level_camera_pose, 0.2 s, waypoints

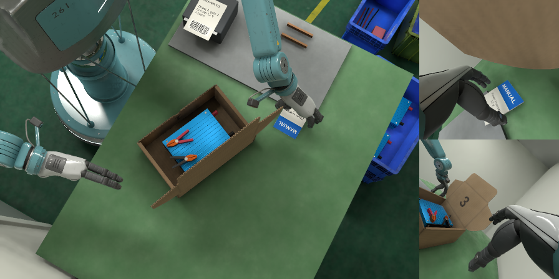R -258 1216 170, 55 82 -18, 78 -58 -25, 96, tips 15 -12 123, 21 105 124, 4 106 126. L 227 1368 362, 0 100 0, -88 0 48, 83, tips 15 2 124, 21 -96 126, 4 -95 126. Base. Camera 1408, 0 98 21, 100 0 0
R435804293555582482578442475096t500500500i500500500m500500500 L557842340500600500412500548083t500500500i500500500m500500500 B500500500

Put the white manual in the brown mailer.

L556846340500600500413500550083
